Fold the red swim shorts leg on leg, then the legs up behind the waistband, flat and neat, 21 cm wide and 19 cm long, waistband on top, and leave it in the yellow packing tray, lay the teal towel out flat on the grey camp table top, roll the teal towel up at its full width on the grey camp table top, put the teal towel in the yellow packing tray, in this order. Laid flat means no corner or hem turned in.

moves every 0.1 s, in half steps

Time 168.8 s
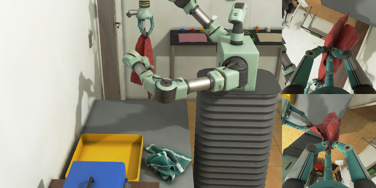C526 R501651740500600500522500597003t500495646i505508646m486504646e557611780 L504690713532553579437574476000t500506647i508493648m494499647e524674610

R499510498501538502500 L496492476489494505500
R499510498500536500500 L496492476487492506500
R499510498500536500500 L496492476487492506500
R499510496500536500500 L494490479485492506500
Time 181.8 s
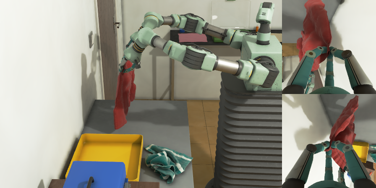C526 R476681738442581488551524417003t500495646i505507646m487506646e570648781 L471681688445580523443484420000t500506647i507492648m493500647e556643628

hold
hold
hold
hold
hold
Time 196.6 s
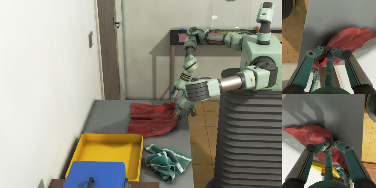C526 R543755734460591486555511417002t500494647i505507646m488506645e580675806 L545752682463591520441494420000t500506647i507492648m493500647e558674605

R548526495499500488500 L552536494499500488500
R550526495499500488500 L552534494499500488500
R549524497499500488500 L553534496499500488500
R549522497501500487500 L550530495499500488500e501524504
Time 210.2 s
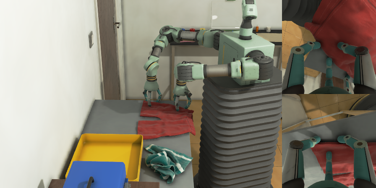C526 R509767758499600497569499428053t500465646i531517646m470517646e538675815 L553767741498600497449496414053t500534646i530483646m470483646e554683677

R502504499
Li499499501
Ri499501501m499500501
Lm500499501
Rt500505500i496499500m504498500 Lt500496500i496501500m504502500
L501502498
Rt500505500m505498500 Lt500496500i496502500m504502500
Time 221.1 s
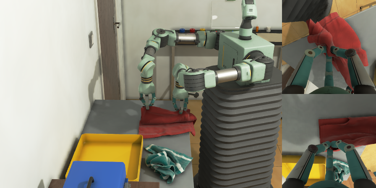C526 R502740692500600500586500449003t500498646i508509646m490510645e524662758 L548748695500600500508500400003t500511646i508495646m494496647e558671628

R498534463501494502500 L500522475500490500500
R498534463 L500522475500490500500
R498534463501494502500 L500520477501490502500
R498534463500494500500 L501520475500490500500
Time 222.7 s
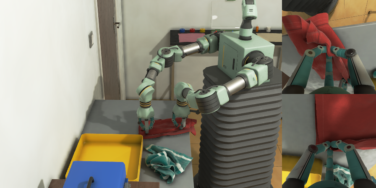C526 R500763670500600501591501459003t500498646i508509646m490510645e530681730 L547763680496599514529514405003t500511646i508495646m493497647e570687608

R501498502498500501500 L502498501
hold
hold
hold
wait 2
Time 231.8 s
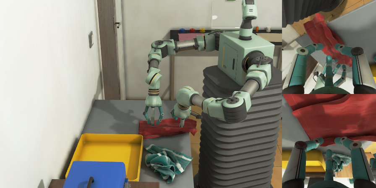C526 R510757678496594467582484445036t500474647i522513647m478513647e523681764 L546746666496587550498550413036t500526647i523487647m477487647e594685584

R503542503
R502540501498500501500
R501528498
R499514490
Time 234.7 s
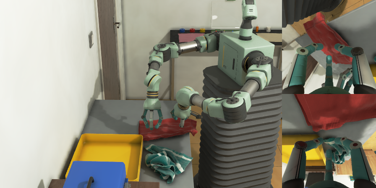C526 R508748656497594466582483445036t500474647i522513647m478513647e526679744 L546746666496586550498550413036t500526647i523487647m477487647e594685584

B498502497
B491509489
B482519478
B473529466
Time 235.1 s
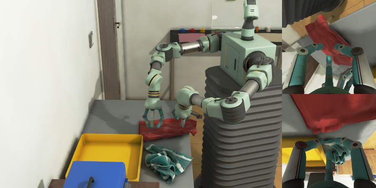C526 R510749659495594466579482442036t500474647i522513647m478513647e531679745 L549746667499587550495550413036t500526647i523487647m477487647e595685583

B466537457
B460543450
B457546445
B457548443
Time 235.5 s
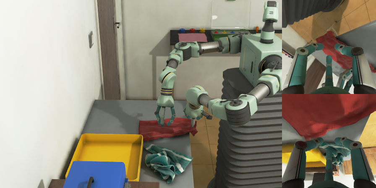C526 R526748664490594467570483430036t500474647i522513647m478513647e556679747 L565746667506587550482550415036t500526647i523487647m477487647e596685578

B458547445
B461543449
B466537456
B473529465
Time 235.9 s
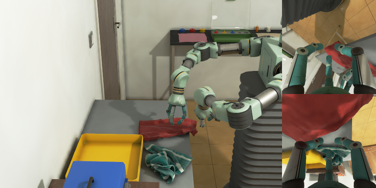C526 R539748667485594469559483421036t500474647i522513647m478513647e582680745 L578746664513586549470550419036t500526647i523487647m477487647e596685572

B481520476
B490510488
hold
hold
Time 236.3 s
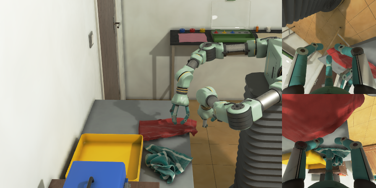C526 R541749668484594469557483419036t500474647i522513647m478513647e590680744 L581746664514587548468550420036t500526647i523487647m477487647e596685571

hold
hold
hold
R509496502501498502500t500494500i505503500m495503500 L506496498501502504500t500506500i505497500m495497500
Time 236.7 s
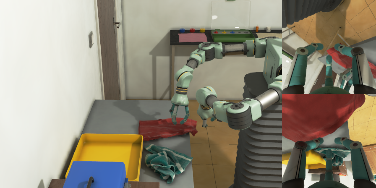C526 R541748668484594469557483419036t500474647i522513647m478513647e589679744 L581746664514586548467550420036t500526647i523487647m477487647e596685570

R509498510501496504500t500491500i508504500m492504500 L504498501500506506500t500509500i507496500m493495500
R511498518502492506500m493504500 L504498501499510513500m493496500
R516496522502488506500 L506498500498516517500
R521496525502486508500 L508498498499518521500
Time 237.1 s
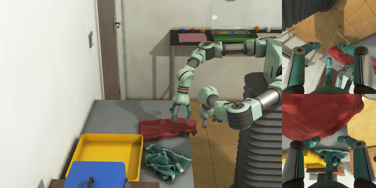C526 R543748671483594469561486422052t500465647i530517647m470517647e590679747 L581746664511588547458547422052t500535647i529483647m470483647e597684570

R523496525501484510500 L510498497500520523500
R525496524501484512500 L510498497499522525500
R526496526503484512500 L508500498499522525500
R526498526503484510500 L508500500499522525500
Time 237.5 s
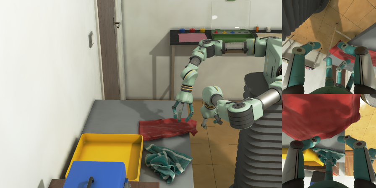C526 R547748675480593469569491429053t500465647i530517647m470517647e591678753 L582746663504589546442539429053t500535647i529483647m470483647e597683569

R528498526503484510500 L506500498500522525500
R528498526503484510500 L506500498500522525500
R527496524503482512500 L506500498499522525500
R527496524503482510500 L508502500499522525500
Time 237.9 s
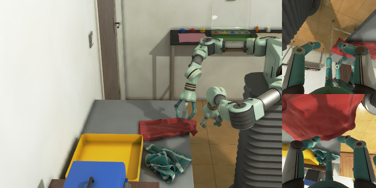C526 R551748678477592468576496435053t500465647i530517647m470517647e593677759 L582747662498589546429531436053t500535647i529483647m470483647e598683568

R527496524503482510500 L506502500499522525500
R530498525503484510500 L506504500500522525500
R529498523503484512500 L506502498500520525500
R529498523501484512500 L506504498499520525500
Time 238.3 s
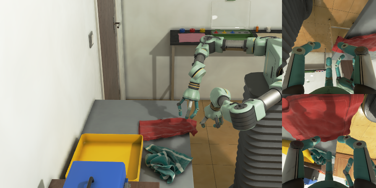C526 R556748683474591467583503444053t500465647i530517647m470517647e595676765 L583748662489588547417517448053t500535647i529483647m470483647e599683566

R529496523501484510500 L506504498499522525500e503500497
R530498525503484510500 L504506501499522525500
R529498523503484510500 L504504501500522525500
R529498521503482512500 L504506501500522525500
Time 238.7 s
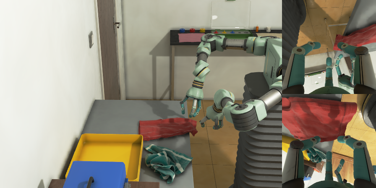C526 R561748687472590466588509453053t500465647i530517647m470517647e597676771 L583749662482586548409504459053t500535647i529483647m470483647e600684565

R529498521503482512500 L504506499500522525500
R531498523503482510500 L504506501499522525500
R531498523503484510500 L504506501499522525500e503502497
R529498523503484510500 L504508501499520525500
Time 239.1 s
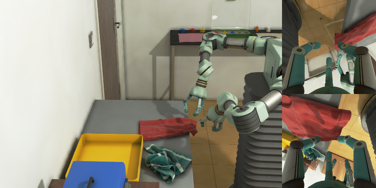C526 R565748690470589464591516463053t500465647i530517647m470517647e600675776 L583750662476583551405489472053t500535647i529483647m470483647e602685564

R529498521503484510500 L504508501500522525500
R530498521503484510500e513490524 L504508501500522525500
R530498521501484512500 L502508499500522525500
R530498521499484513500 L502510499500518525500
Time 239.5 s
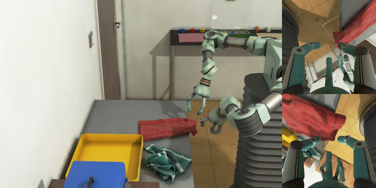C526 R570748694468587463593522472053t500465647i530517647m470517647e602674780 L583752662471579555404475485053t500535647i529483647m470483647e603688562

R530500521497486513500 L502510501502516522500
R532512520490492515500 L502516508507512517500e526542491
R533526522482496517500 L497522511509506512500e537564490
R530534519480500518500 L493526512510500508500e542576493
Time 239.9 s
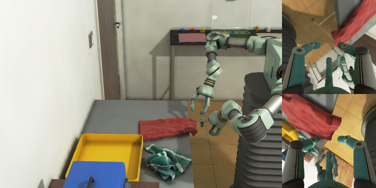C526 R575751697462581455592530475053t500465647i530517647m470517647e608679788 L582755663467573560406466490053t500535647i529483647m470483647e607694560

R527538515481500515500 L493528512510500508500e541578497
R523536508483500513500e560600540 L493526514510500506500e537572500
R522534504485500512500e584634535 L492522515510500506500e533566506
R521534507487500512500e607658529 L492522515507498504500e529558509
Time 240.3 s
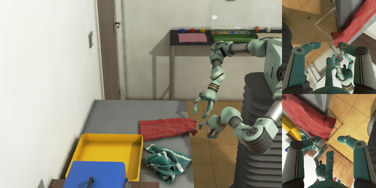C526 R579757698456573447590534472053t500465647i530517647m470517647e619696795 L581760666465569564408464488053t500535647i529483647m470483647e614707560

R518534512489500511500e618656516 L493520514507498504500e525552510
R517536516489500511500e619638505 L493520514507500504500e523546510
R516534514488502509500e603606499 L495518512507500504500e522542511
R515528510490502509500e582574496 L494516510e517534510
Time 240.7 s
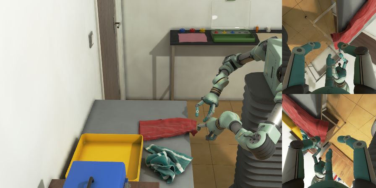C526 R581763700452566443587537469053t500465647i530517647m470517647e639720797 L579764668463565566408462486053t500535647i529483647m470483647e619715562

R510516506e548542495 L497510505
L499504502501500502500
hold
hold
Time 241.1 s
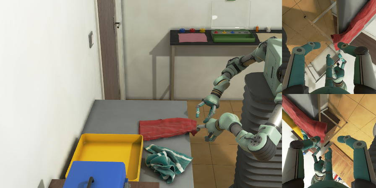C526 R582765701450564442587539468053t500465647i530517647m470517647e645726797 L579765669462564567409462486053t500535647i529483647m470483647e620718562

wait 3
R502498499 L501496502
hold
R500498500
hold
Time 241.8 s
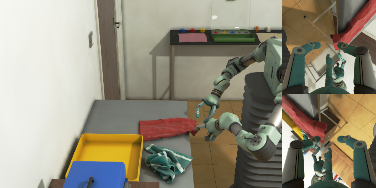C526 R582765701450564442587539468053t500465647i530517647m470517647e645726797 L579765669462564567409462486053t500535647i529483647m470483647e620718563

hold
R502498499
Rt500496500i503502500m497502500 Lt500504500i504498500m497498500
R502498501501498502500t500488500i510506500m489506500 L502498501501502502500t500512500i511494500m490494500
R503498503501496504500t500487500i512507500m488507500 L502500501501504502500t500513500i512493500m488493500
R502500506502492506500 L503504503499506504500t500510500
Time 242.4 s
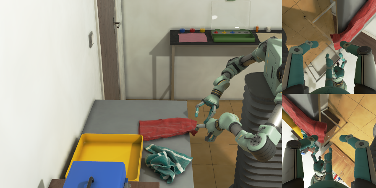C526 R582765701450564442587539469071t500456647i537521647m462522647e645725797 L579765669463564567409461486071t500544647i537478647m463479647e620718562

R502500508502490506500 L502506506498508507500
R503500510504488507500 L502506508498512509500e502508506
R503500512505488509500t500499500 L501506510498514509500e502510508
R501500512505486509500 L501506510497514511500e498508509
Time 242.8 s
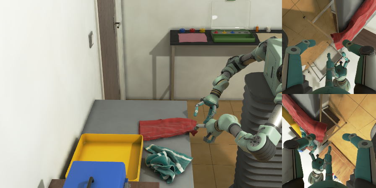C526 R582765702451563440587543475081t500452647i542524647m458524647e646723799 L579766670464563568410458492081t500549647i542476647m458476647e620719563

R503502512505486509500 L501506512497514511500
R501502512505486509500 L502506514497514511500
R503502512505486509500 L502506514496514509500
R503502510505486509500 L500504516496514509500
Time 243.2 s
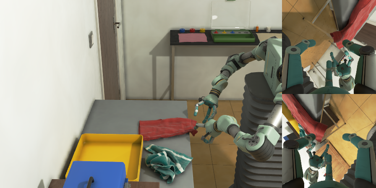C526 R582766705453562437586549484081t500451647i542524647m458524647e646720801 L579768673466562571413451501081t500549647i542476647m458476647e619719565

R503504512505486509500 L500504516496514509500e489504511
R503504512505486509500 L500504516499514511500e493508512
R501504512505486509500 L500504516499514511500e495510514
R503502510504488507500 L499504519498512509500
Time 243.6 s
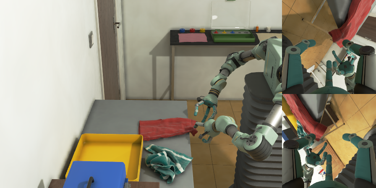C526 R582767707455561435584554493081t500451647i542524647m458524647e645717803 L578769676469561572416446509081t500549647i542476647m458476647e618720567

R503504510504492505500 L497504519
R503506512 L492506523499504502500
R504506514501498502500 L486504526
R503506512 L481502528
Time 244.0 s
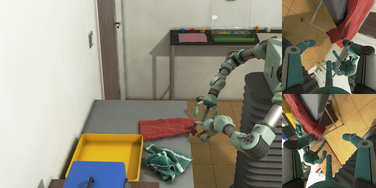C526 R582768709456561434583556497081t500451647i542524647m458524647e646715804 L577770680470561573418444513081t500549647i542476647m458476647e615722570

R502504508 L478500525
R503504503 L476500519
R502500501 L475500513
R502500501 L474498509
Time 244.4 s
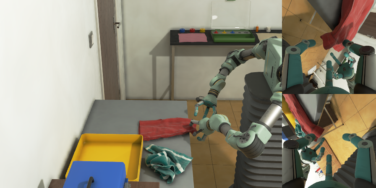C526 R582769710456561434583556497081t500451647i542524647m458524647e646715805 L572771683470561573418445513081t500549647i542476647m458476647e612722574

L472496510
L473496507
L474498505
L478498504
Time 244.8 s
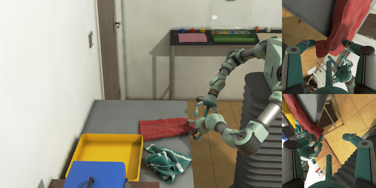C526 R582770710456561434583556497081t500451647i542524647m458524647e646715805 L567771685470561573418444513081t500549647i542476647m458476647e609721577

L484498502e484488509
hold
hold
hold
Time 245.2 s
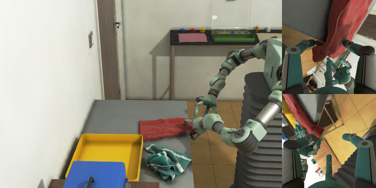C526 R582770710456561434583556497081t500451647i542524647m458524647e646715805 L565771685470561573418444513081t500549647i542476647m458476647e607720578

hold
hold
L501498498
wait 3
Lt500504500i504498500m497498500
Lt500513500i511494500m489494500
L502498501t500516500i514492500m486492500
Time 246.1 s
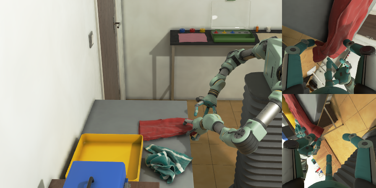C526 R582770710456561434583556497081t500451647i542524647m458524647e646715805 L565771685470561573418444513089t500553647i545474647m455474647e607720578

Lt500513500
hold
hold
hold
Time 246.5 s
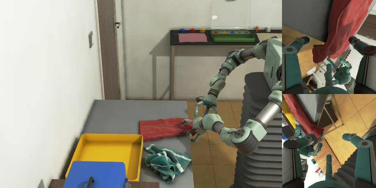C526 R582770710456561434583556497081t500451647i542524647m458524647e646715805 L565771685470561573418444513114t500566647i556468647m444468647e607720578

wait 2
L502498501
L503498503
L504498505
L502498506
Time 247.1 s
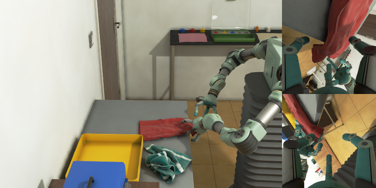C526 R582770710456561434583556497081t500451647i542524647m458524647e646715805 L565771686470561573418444513114t500566647i556468647m444468647e607720578

L502498506
L502498506
hold
L503496503
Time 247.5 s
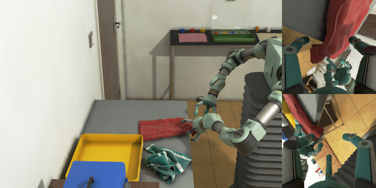C526 R582770710456561434583556497081t500451647i542524647m458524647e646715805 L565771687470561573418444513114t500566647i556468647m444468647e607721579

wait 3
L502498499
hold
hold
L502498501
L501498504
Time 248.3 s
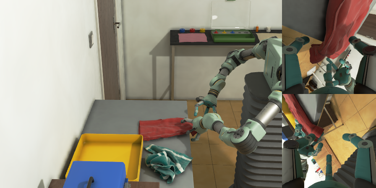C526 R582770710456561434583556497081t500451647i542524647m458524647e646715805 L565771687470561573418444513114t500566647i556468647m444468647e607721579

L499496511
L495496514
L496496516499500502500
L496496516
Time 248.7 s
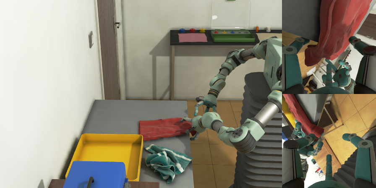C526 R582770710456561434583556497081t500451647i542524647m458524647e646715805 L564771690470562573418444513114t500566647i556468647m444468647e606721581

L498496515
L499496511
hold
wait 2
L501496498t500493500i497502500m503502500
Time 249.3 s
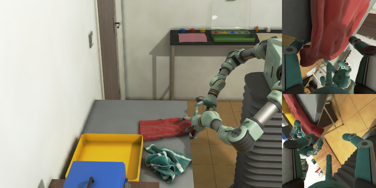C526 R582770710456561434583556497081t500451647i542524647m458524647e646715805 L564771691469562573418444513114t500566647i556468647m444468647e605722583

L501496496501500498500
L500494494m504502500
L502494493i497502500m504502500
L502494493i497502500
